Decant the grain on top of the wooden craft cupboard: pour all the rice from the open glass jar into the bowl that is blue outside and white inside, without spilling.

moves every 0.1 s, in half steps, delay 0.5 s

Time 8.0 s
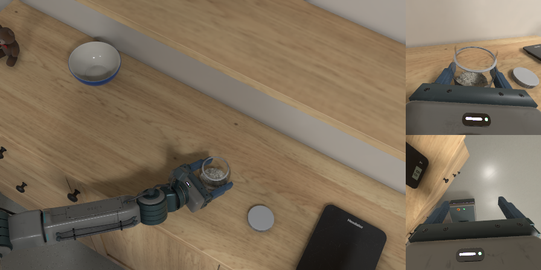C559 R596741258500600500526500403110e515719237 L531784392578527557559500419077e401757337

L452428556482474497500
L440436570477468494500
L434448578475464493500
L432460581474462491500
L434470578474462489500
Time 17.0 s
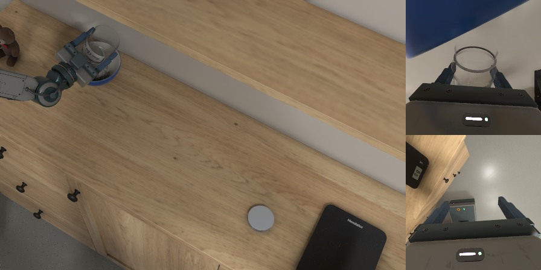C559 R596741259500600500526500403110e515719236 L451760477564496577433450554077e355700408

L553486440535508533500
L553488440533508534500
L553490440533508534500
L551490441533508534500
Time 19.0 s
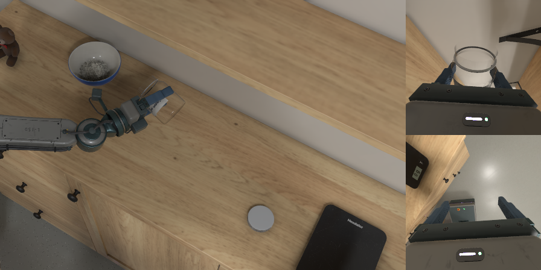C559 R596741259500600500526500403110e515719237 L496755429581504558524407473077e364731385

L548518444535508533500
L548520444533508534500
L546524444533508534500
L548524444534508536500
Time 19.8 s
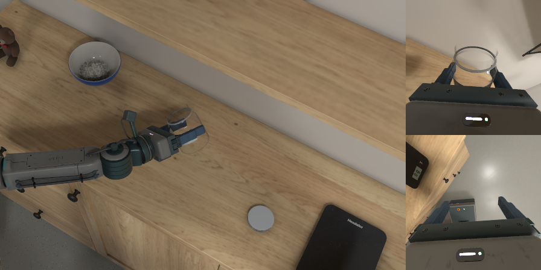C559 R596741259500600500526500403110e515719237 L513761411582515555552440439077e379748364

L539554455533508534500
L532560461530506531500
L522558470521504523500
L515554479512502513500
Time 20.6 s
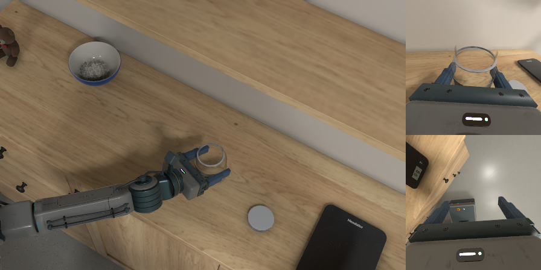C559 R596741259500600500526500403110e515719237 L529775395579525556560492420077e398756340

hold
hold
L498500499500500500533
L498498499
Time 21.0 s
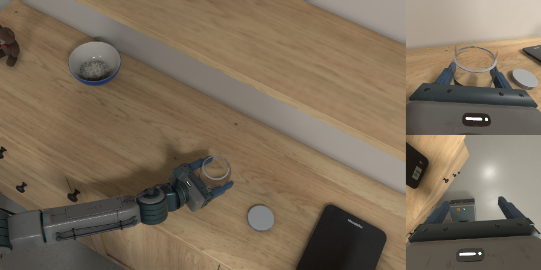C559 R596741259500600500526500403110e515719237 L531784392578527557559501419077e401757337

L498496499
hold
L495494497
L493494496
L486490489
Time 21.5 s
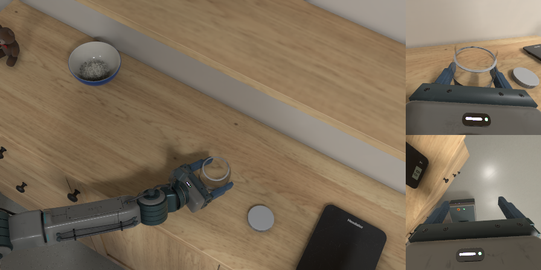C559 R596741258500600500526500403110e515719237 L531784392578527557559501419077e401757337

L476486482
L455476468
L434466453
L415452440
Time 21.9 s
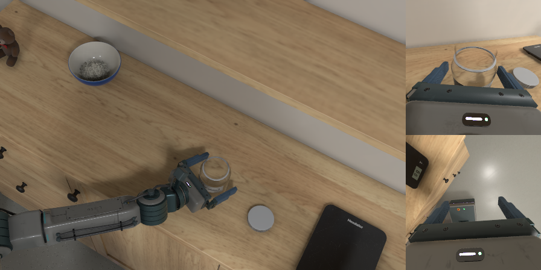C559 R596741258500600500526500403110e515719237 L531784392578527557559501419110e401757337

L409440433
L415434440
L429436450
L450448465
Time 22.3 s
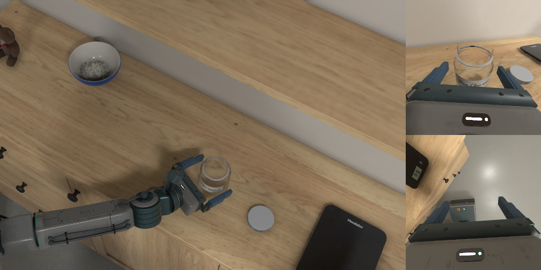C559 R596741259500600500526500403110e515719237 L526782388578527557559501419110e397757334

L468464476
L484480488
hold
hold
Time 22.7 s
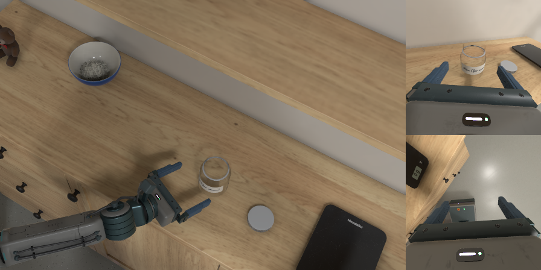C559 R596741258500600500526500403110e515719237 L512773378578527557559501419110e383754324

hold
hold
hold
L498498501
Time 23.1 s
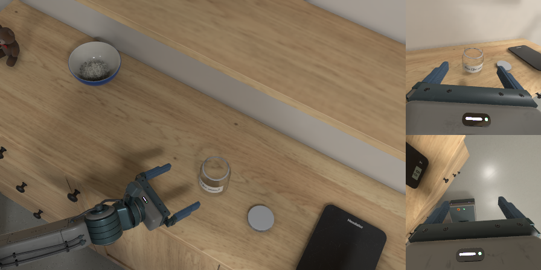C559 R596741258500600500526500403110e515719237 L506767374578527557559501419110e377752317

hold
hold
hold
hold
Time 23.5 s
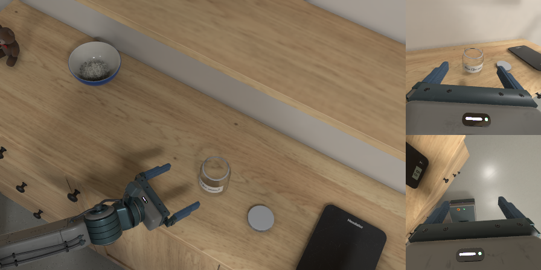C559 R596741258500600500526500403110e515719237 L506767374578527557559501419110e376752317

hold
hold
hold
hold
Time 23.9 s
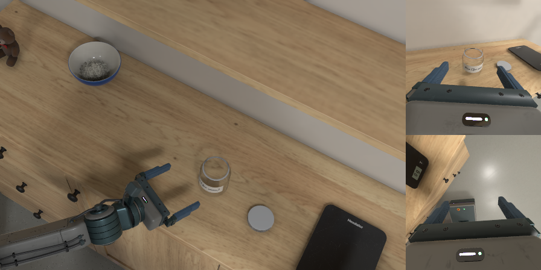C559 R596741258500600500526500403110e515719237 L506767374578527557559501419110e376752317

done
